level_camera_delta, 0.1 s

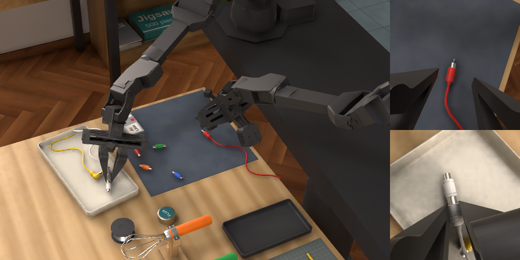R -169 1106 1041, -16 87 -47, -96 -24 -12, 11. L 75 1065 1195, -29 87 40, 79 -2 61, 36. Camera 1876, 2 67 74, 100 -3 0

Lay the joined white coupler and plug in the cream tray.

R500501499499500500495 L500500500
